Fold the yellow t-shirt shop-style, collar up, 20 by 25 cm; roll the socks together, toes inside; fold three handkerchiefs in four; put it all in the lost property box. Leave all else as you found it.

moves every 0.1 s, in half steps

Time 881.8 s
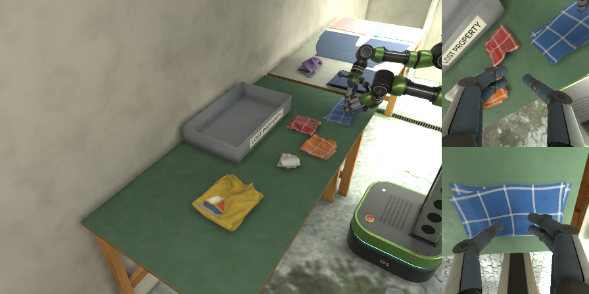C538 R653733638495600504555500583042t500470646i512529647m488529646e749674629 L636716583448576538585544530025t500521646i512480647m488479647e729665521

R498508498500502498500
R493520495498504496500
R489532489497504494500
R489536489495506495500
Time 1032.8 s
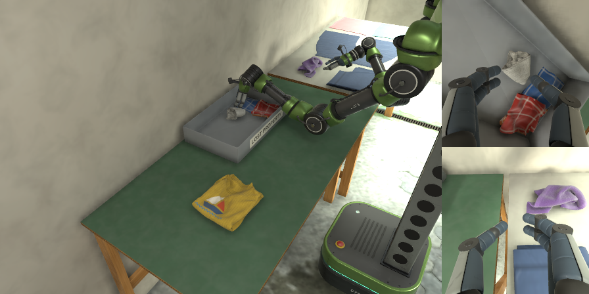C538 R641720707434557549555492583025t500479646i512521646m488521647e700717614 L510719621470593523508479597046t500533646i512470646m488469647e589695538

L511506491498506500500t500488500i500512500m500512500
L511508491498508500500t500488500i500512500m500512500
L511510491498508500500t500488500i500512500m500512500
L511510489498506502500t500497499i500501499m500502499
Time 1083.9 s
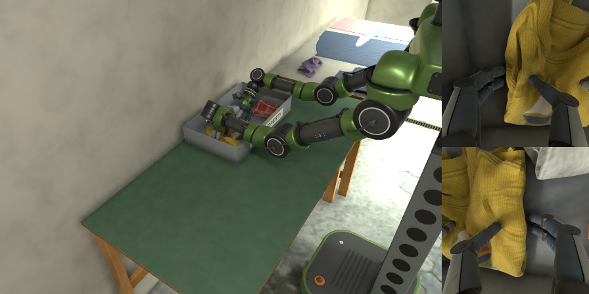C538 R513743608478597493557519580048t500467645i512531647m488534646e607685576 L488743574495599514559491580040t500531646i512475646m488474646e546686495

R507500505505500495500m500503502 L499494494489498507500t500497500
R507500505506500497500m500502502 Lt500496500
R507500505504502498500t500501500m500500501 L502498498496500502500
R506500503504502498500m500500501 L502500500498500502500t500497500
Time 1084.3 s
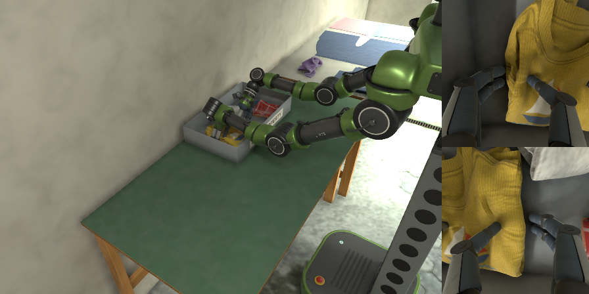C538 R514743609481598496558515580048t500467645i512531647m488534647e606685576 L487742574491599510559497581036t500528646i512475646m488475646e547686496

R506500503
Rm500500501
L502498498t500498499
Rt500502500
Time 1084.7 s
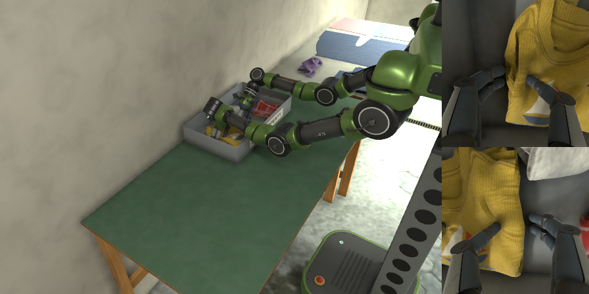C538 R514743609482598497558513580047t500467645i512531647m488532647e607685576 L487742574491599509559498581034t500526645i512475646m488475646e547686496

Rm500501500
Rm500500499
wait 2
Lt500500501
hold
Rm500499500
L501498496t500501500
hold
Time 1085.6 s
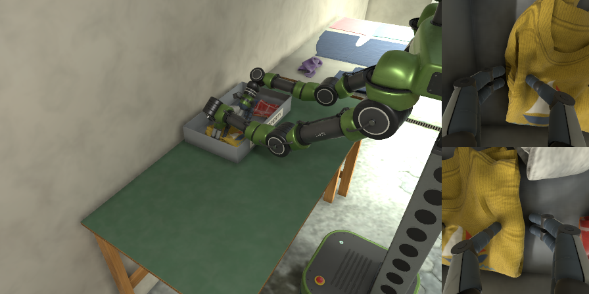C538 R514743609482598497558514580046t500468645i512531647m488531647e607686576 L487742573491599509559498581035t500526646i512475646m488475646e547686496

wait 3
Lt500499499
hold
hold
L504496499
R502488498 L504488499
R504478499502500500500 L504476499500500502500
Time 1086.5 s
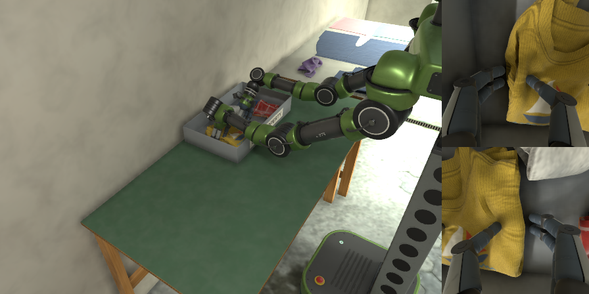C538 R514742609482598497558514580046t500468645i512531647m488531647e607686576 L488742573491599509559498581035t500527645i512475646m488475646e547687495

R504466499 L504466499498500502500
R504460499 L504460499498500502500
R504454499502500500500t500499500 L504456499498500502500
R504452499502500502500t500499500 L504452499
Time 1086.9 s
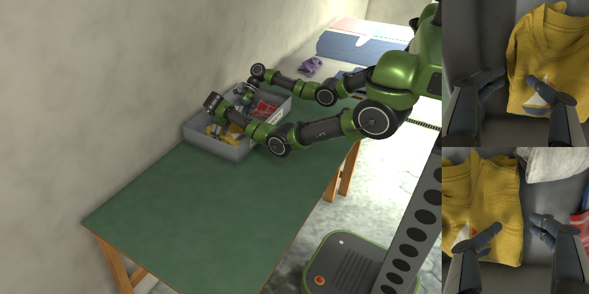C538 R515737610482598498558513580045t500469645i512531647m488531647e607686576 L488737574489599509559499581035t500526645i512475646m488475646e547687496

R504448499507500505500 L504448499503500508500
R504442498511500509500 L506444499507500511500
R508436497515500510500 L506442499510502515500
R508434497518502512500 L508438499512502517500
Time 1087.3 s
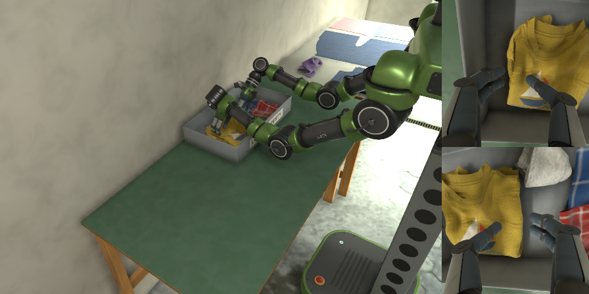C538 R515727610477597504558510581046t500468645i512531647m488531647e609689574 L488727574483598512559500581035t500526645i512475646m488475646e549689495

R508432499518502512500 L506434499512502517500
R508432499518502514500 L506436497512502517500
R508432501518502516500 L504434498512502519500
R508434503520502518500 L503438496515500520500
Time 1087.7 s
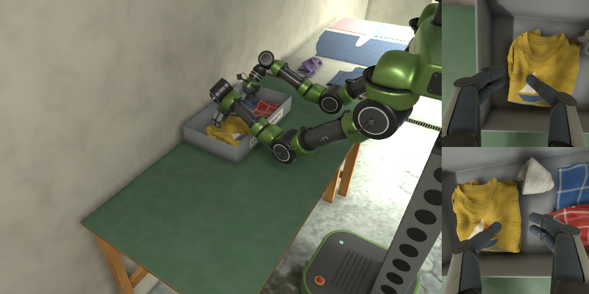C538 R516718610471595513558507581046t500468645i512531647m488531647e611693572 L489718574476595519560500580035t500526645i512475646m488475646e552692493

R511436505522504517500 L501436492515500522500
R513438506522504517500 L499438490517500524500
R513440508522504517500 L496438486517500524500
R513442510522504517500 L496442486517500522500
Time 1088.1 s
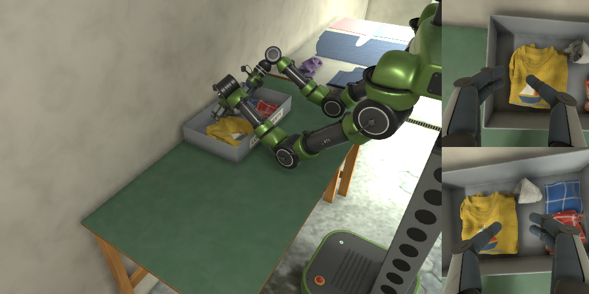C538 R517706612461588527560502580046t500468645i512531647m488531647e614696569 L488706573462588528560500580035t500526645i512475646m488475646e554696490

R511458509516502514500 L498458488512500517500
L499476494
hold
hold
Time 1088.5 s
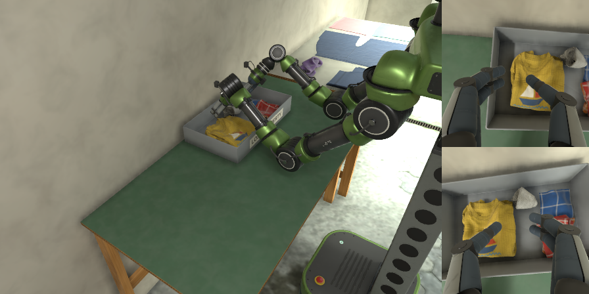C538 R518702613457585532560500580046t500468645i512531647m488531647e616698568 L487702572458585532560500580035t500526645i512475646m488475646e555698489

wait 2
R502498498
R498500498t500504500i500495500m500496500 L500500500t500497500i500504500m500504500
R479508497499496504500t500505500i500494500m500490500 L491508511506504499500
R457518494495492511500t500505500m500495500 L481516525512508498500t500496500
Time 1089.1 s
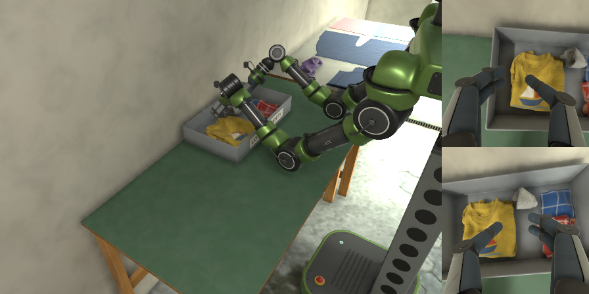C538 R518702613457585531560500580043t500470645i512529647m488529647e615698568 L487702572458585532560500580032t500525645i512476646m488476646e555698489

R442524491492490515500t500505500i500494500m500495500 L474524534516510498500t500499500m500501500
R436528492492490517500t500505500i500495500m500496500 L471526538518510496500t500494499i500505499m500505499
R439528494492490517500t500501500i500499500m500499500 L473528538520512495500t500499500i500501500m500501500
R441528496492488517500t500505499i500496499m500496499 L472526536520512495500t500494499i500505499m500505499
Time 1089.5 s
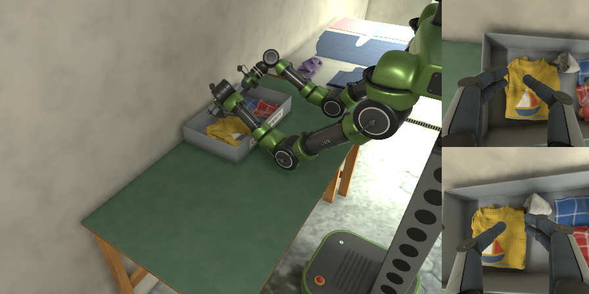C538 R507707612449582525555509583029t500476645i512522647m488522647e613696569 L482707579462582542565491576023t500520644i512481646m488480646e553696489

R445530495492488515500t500502500i500499500m500499500 L474528532518510498500t500502501i500498501m500499501
R447528495492490513500t500505499i500495499m500496499 L474528532516510498500t500502501
R451530496494492513500t500509497i500492498m500493498 L476528529514508498500
R453530496493492511500t500499500i500501500m500500501 L478528529512508496500i500499500
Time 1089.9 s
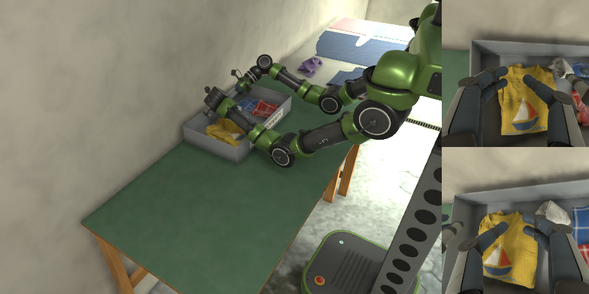C538 R499711611442579519549516585024t500479645i512520646m488520646e610692571 L479711584465579551568484571025t500521645i512480647m488480647e549693489

R455530498493492511500t500497501i500503501m500502501 L477530527512508496500m500499500
R462528499493492511500 L479528525512508496500
R474520499 L486520516
L493508507506504499500
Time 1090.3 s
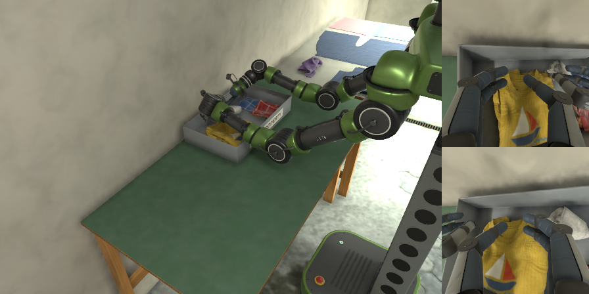C538 R491717611436576513544522587025t500478645i512521647m488520647e607688573 L474717589470576558571478567026t500522645i512479647m488479647e546689491

hold
hold
hold
hold
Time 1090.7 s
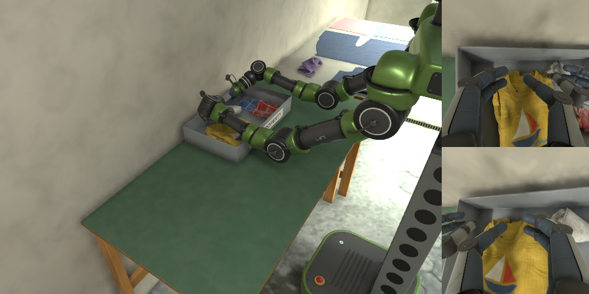C538 R490717611435575513544523587026t500478645i512521647m488521647e607688573 L474717589470575559572477566026t500522645i512479647m488479647e545689491

R502504498 L502504500
R502516498e495510505 L502516500e497512504
R502534498e496528502 L504534499e496530502
R502552498e497544504 L504552499e498546502
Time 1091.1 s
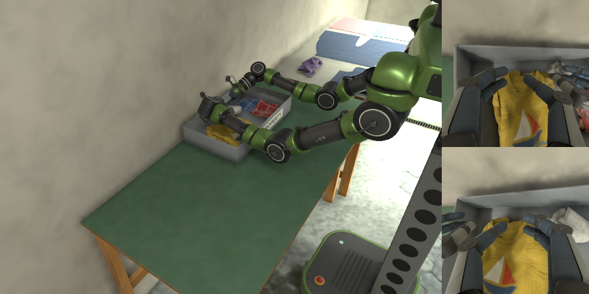C538 R490720611435575512544523587026t500478645i512521647m488521647e607690573 L474719589470575559572477566026t500522645i512479647m488479647e545691491

R502562500e497548504 L502562500e498552502
R502560500e497550504 L502562498e496552502
R502552500e497550504 L502554498e496550502
R504536498e495544505 L502536498e496546502
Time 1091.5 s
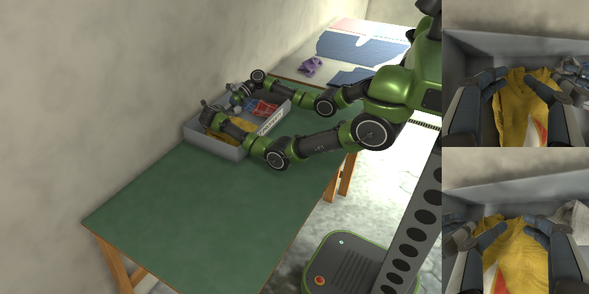C538 R490730611435575512544523587026t500478645i512521647m488521647e607699573 L474729589470575559572477566026t500522645i512479647m488479647e545700491

hold
hold
hold
hold
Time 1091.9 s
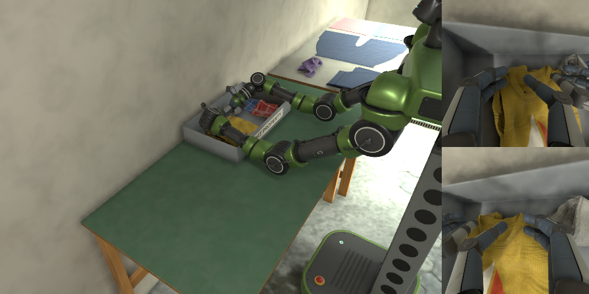C538 R490732611436575512543523587026t500478645i512521647m488521647e607703573 L474732589470575559572477566026t500522645i512479647m488479647e545704491

hold
R500510500 L502510500
R500520500 L502520500
R498528500 L502528502
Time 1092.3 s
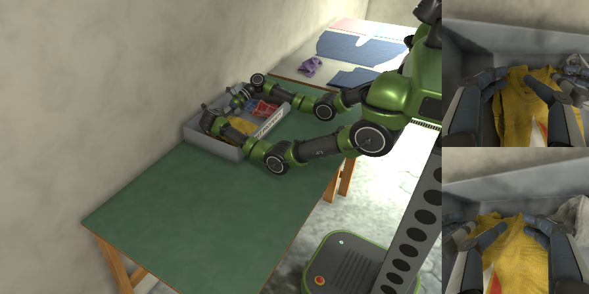C538 R490734611435575513544523587026t500478645i512521647m488521647e607703573 L474734589470575559572477566026t500522645i512479647m488479647e545704491

R498532498500498500500 L502530502
R498532498 L502528502
R500530498 L500528502
R500520500
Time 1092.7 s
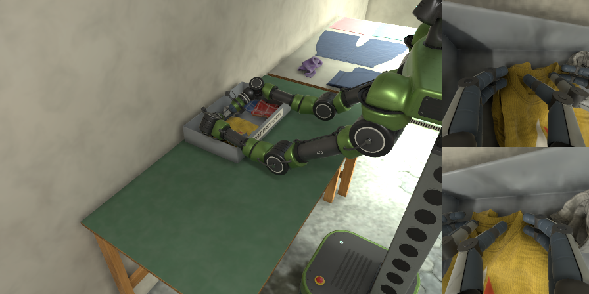C538 R489740611435575512543523587026t500478645i512521647m488521647e606702573 L474739590470575559572477566026t500522645i512479647m488479647e545704491

R502510500 L502510500498500500500
hold
hold
hold
Rm500501500
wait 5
Rt500504500i500494499m500496500 Lt500495500i500505500m500505500
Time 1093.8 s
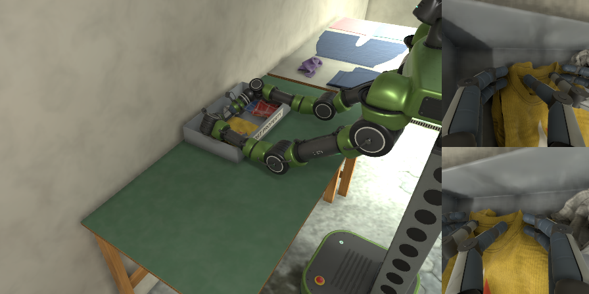C538 R489741611435575512543523587026t500478645i512521647m488521646e606702573 L474740590470576558572477566026t500522645i512479647m488479647e545703491

hold
Rt500504500i500495500m500496500 Lt500495500m500505500
Rt500504500i500496500m500496500 Lt500495500i500505500m500505500
R502498498t500504500i500496500m500496500 Lt500495500i500505500m500505500
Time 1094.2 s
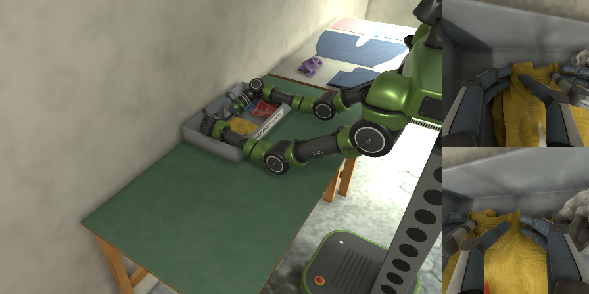C538 R489741611435575512543523587017t500482645i512516647m488517646e606702573 L474740590470576558572477566015t500517645i512484647m488484647e545703491

Rt500504500i500495500m500496500 Lt500495500i500505500m500506500
Rt500504500i500495500m500495500 Lt500495500i500505500m500506500
Rt500504500i500496500m500495500 Lt500495500i500505500m500506500
Rt500504500i500495500m500495500 Lt500495500i500505500m500506500
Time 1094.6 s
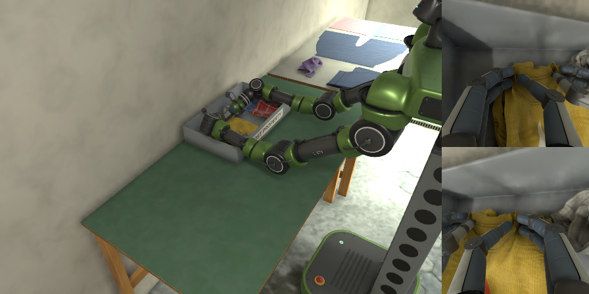C538 R489741611435575512543523587007t500487645i512510647m488512647e606702573 L474740590470576558572477566004t500511646i512490647m488490647e545703491

Rt500504500i500495500m500495500 Lt500495500i500505500m500506499
Rt500504500i500495500m500495500 Lt500495500i500505500m500506499
Rt500505500i500495500m500495500 Lt500495500i500505500m500506500
Rt500505500i500495500m500495500 Lt500494500i500505500m500506500
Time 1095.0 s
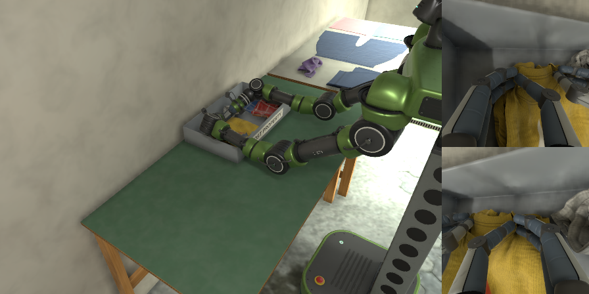C538 R489741611435575512543523587000t500492645i512505647m488507647e606702573 L474740590470576558572477566000t500507646i512495647m488494648e545703491

Rt500505500i500495500m500494500 Lt500495498i500503499m500505498
Rt500505500m500494500 Lt500489495i500508497m500510496
Rt500504498i500497498m500496498 Lt500484491i500512494m500514493
Rt500510496i500492497m500491496 Lt500484492
Rt500514493i500488495m500487494 Lm500514493
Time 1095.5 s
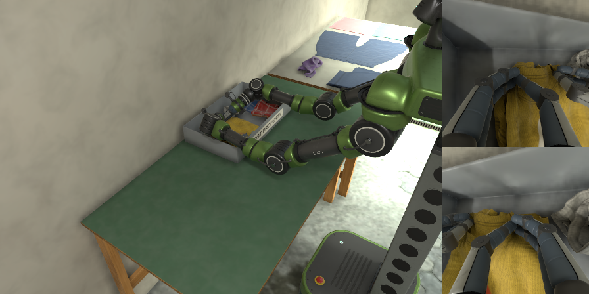C538 R489741611435575512543523587000t500494646i512503647m488505648e606702573 L474740590470576558572477566000t500504646i512498646m488495648e545703491

Rt500515493i500488495m500486494
Rt500514493
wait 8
R500490500 L500490500
R498482502 L498482502
R496474502 L497476504
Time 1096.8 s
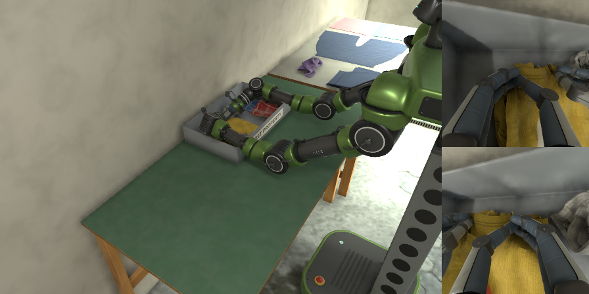C538 R489740611435575512543523587000t500496646i512501647m488504648e606702574 L474739590470576558572477566000t500504646i512499646m488495648e545703492

R495470505 L495474505
R495470505 L495474505
R496472502 L496474502
R498480502 L498480500
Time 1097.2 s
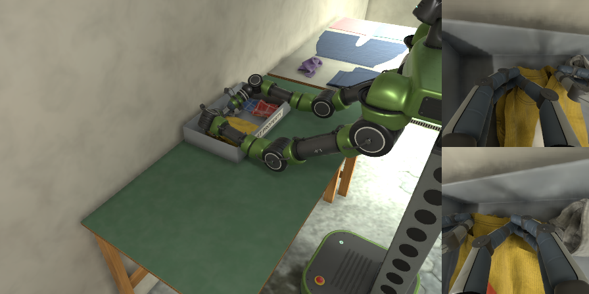C538 R488735612435575512543523587000t500496646i512501647m488503648e605700574 L472734591471576558572477566000t500504646i512499646m488495648e544701493

hold
hold
hold
hold
R496498501 L494500503
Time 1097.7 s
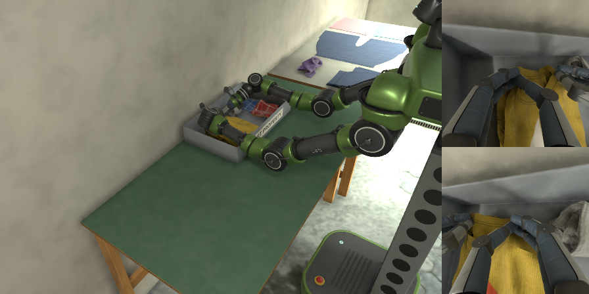C538 R487734613435575512543523587000t500496646i512501647m488503648e604699575 L472734591470576558572477566000t500504646i512499646m488495648e544701493

R489500506 L489500506
R483502508 L483502510
R481504511 L483502510
R483506508 L483502508
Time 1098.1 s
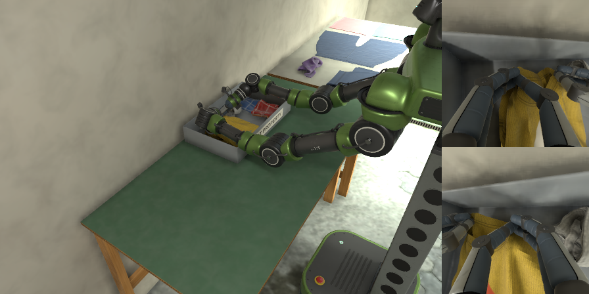C538 R484735614435575512543523587000t500496646i512501647m488503648e602695576 L469734593470576558572477566000t500504646i512499646m488495648e541697494

R487504508 L487502506
R489504506 L489502506
R493504505 L491504505
R494504503 L493504505
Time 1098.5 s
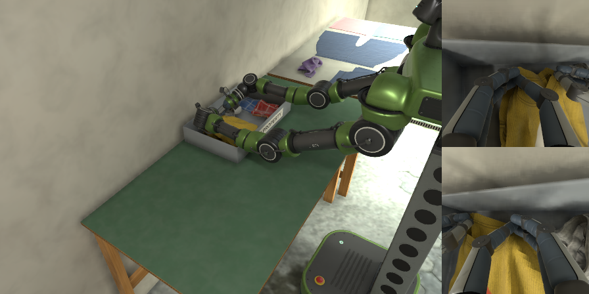C538 R482736616435575512543523587000t500496646i512501647m488503648e599690578 L467735594470576558572477566000t500504646i512499646m488495648e539693496

R496504502 L496504502
R498504500 L498506500
R500504500 L500504500
R504506498 L502506500
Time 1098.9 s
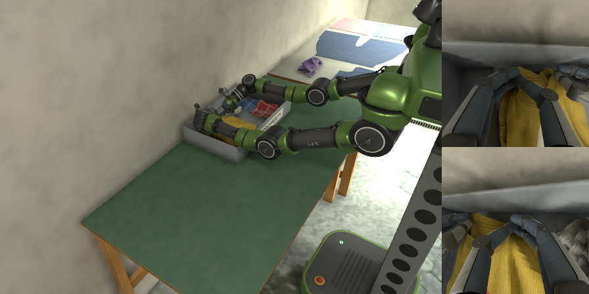C538 R481737616435575512543523587000t500496645i512501647m488503648e598687579 L466736595470576558572477566000t500504646i512499646m488495648e538690497

R504506498 L502506500
R504504498 L504506498
L504502498
hold
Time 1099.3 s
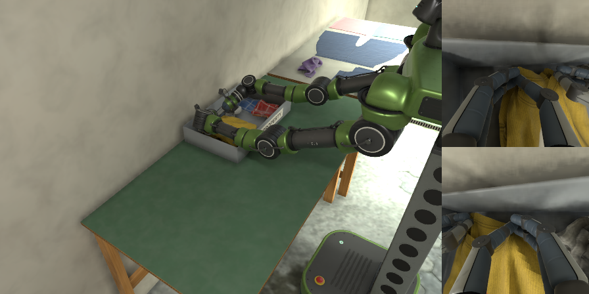C538 R481739616435575512543523587000t500496645i512501647m488503648e597686579 L466737595470576558572477566000t500504646i512499646m488495648e537690497

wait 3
R506496497
L506496497
hold
R506496497
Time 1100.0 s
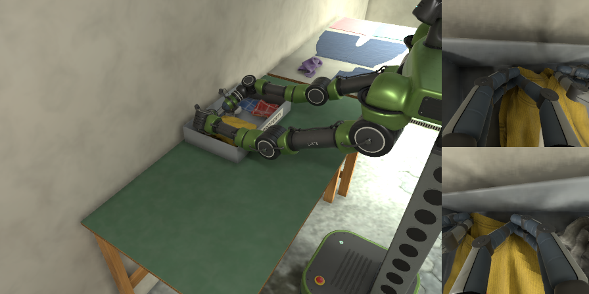C538 R481738616435575512543523587000t500496645i512501647m488503648e598686579 L466737595470576558572477566000t500504646i512499646m488495648e538690497

hold
hold
hold
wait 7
R506500497m500488494 L504500498
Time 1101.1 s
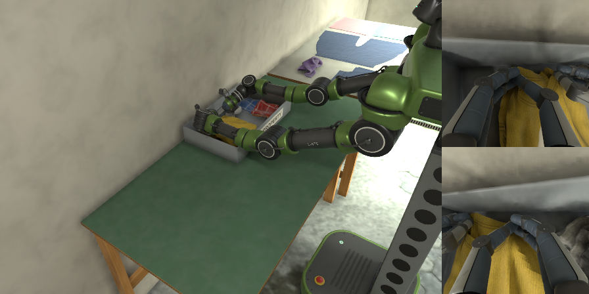C538 R481738616435575512543523587000t500496645i512501647m488503648e598687579 L466737595470576558572477566000t500504646i512499646m488495648e538690497

R506502497t500509495i500493496m500492495 L504502498t500490494i500506496m500509495
Rt500496499i500506499m500504498 L504504498t500503498i500494499m500497498
R504502498t500485500i500515499m500515499 Lt500515500i500484500m500487499
Rt500482500i500515499m500516499 Lt500518501i500483501m500484500
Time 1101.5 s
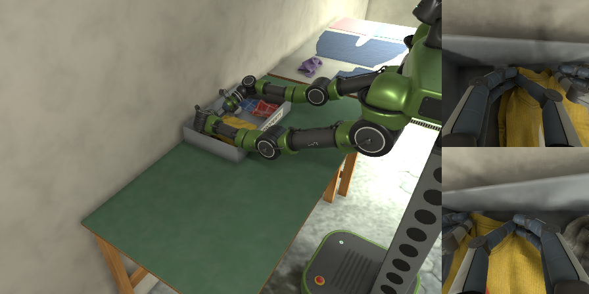C538 R481739616435575512543523587004t500488645i512508646m488510646e598687579 L466738595470576558572477566004t500511645i512491646m488490646e538690497

Ri500516501m500515501 Lt500517501i500485501m500484500
Rt500493500m500508500 Lt500508500m500492500
Lm500497500
Ri500502500m500501500
Lt500499500
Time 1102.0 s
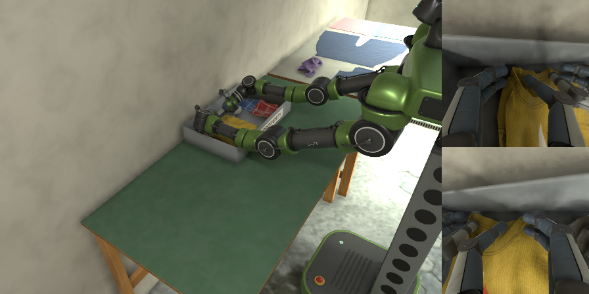C538 R481739616435575512543523587026t500478645i512521647m488521646e597686579 L466738595470576558572477566026t500522645i512479646m488479647e538690497

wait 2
R506478497 L504480498
R508460497 L503462496
R510442497 L505446493
R514436496 L507440491
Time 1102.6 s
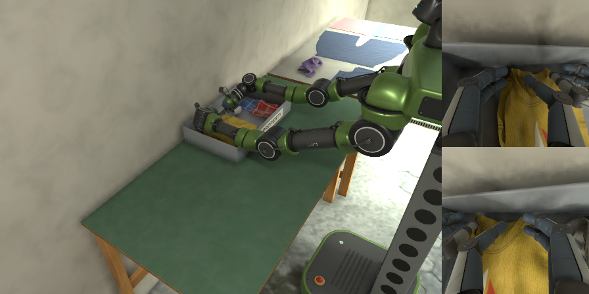C538 R482735616435575512543523587026t500478645i512521647m488521646e599689578 L466734595470576558572478566026t500522645i512479646m488479647e538691496

R518432498502502498500 L511434489498496500500
R526428499503506494500 L514430484494494503500
R536426497505508491500 L519428477490492503500
R546424498507510491500 L524426471488492504500
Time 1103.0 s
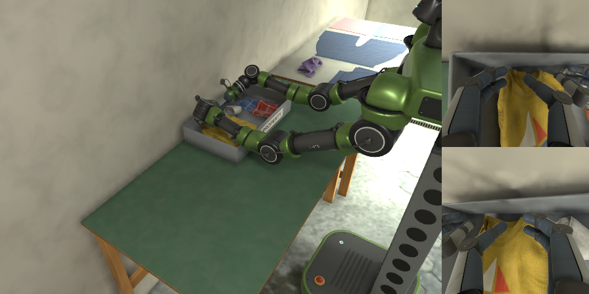C538 R485724616438577514545520587026t500478645i512521647m488521646e601693577 L468723593468577556570480568026t500522645i512479646m488479647e540695495

R552428497507508491500 L528430466488492504500
R556434499507508491500 L530436464488490504500
R556442499507508489500 L532444466486490504500
R558450498507510489500 L532450466486490504500
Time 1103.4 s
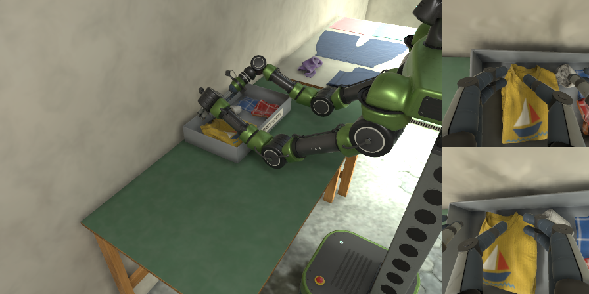C538 R494713616442579520550515585026t500478645i512521647m488521646e604698575 L472713587464580549567486573026t500522645i512479646m488479647e543699494

R558456498509510489500 L534454467486492504500
R561460500509510489500 L536460465486492504500
R563464500508508487500 L538464465486492504500
R564466500506508487500 L538468465486492504500
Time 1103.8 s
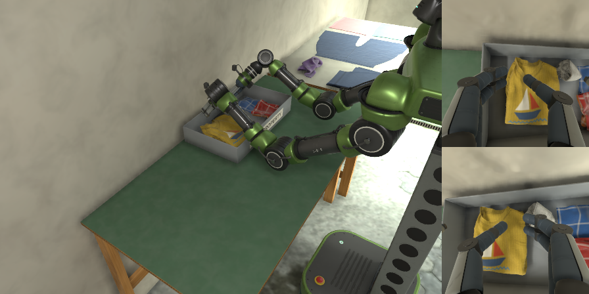C538 R503707616449582527555507583026t500478645i512521647m488521646e606702574 L477706581460582541564493577026t500522645i512479646m488479647e546702494

R566472499506508487500 L540472463486490504500
R564478500507510489500 L540478465488492504500
R548486500 L531484474492494501500
hold
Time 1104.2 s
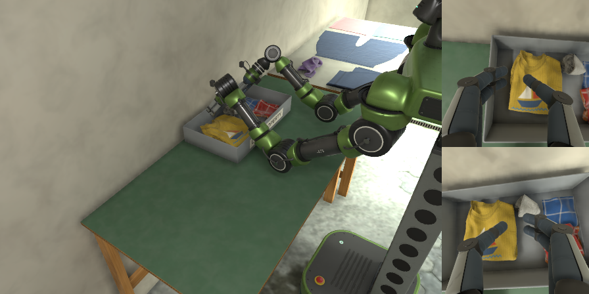C538 R513703616455583532559501580026t500478645i512521647m488521646e609705573 L483703576457584534561499580026t500522645i512479646m488479647e549705494

L507496493498498500500
L502498498
hold
hold
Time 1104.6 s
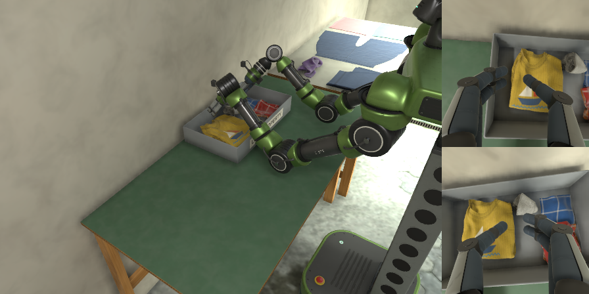C538 R514703616456584532560501580026t500478645i512521647m488521646e609705573 L484702575456584533560500580026t500522645i512479646m488479647e550705494

hold
hold
R500498498 L500498500
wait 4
R502496500 L502496500
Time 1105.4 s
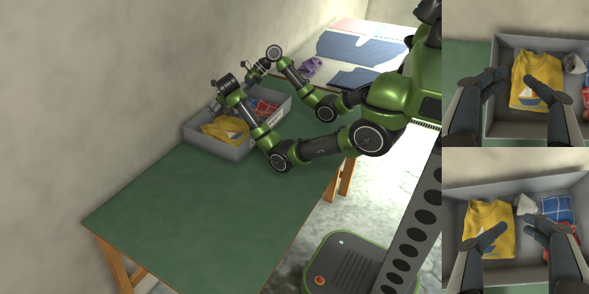C538 R514703616456584532560501580026t500478645i512521647m488521646e609705573 L483702575456584533560500580026t500522645i512479646m488479647e550705494

R502488500e496486502 L502488500e498486502
R502474500e496472502 L502476500e498472502
R502460498e498456500 L502460498e498456500
R502446498e498444500 L502446498e498444502
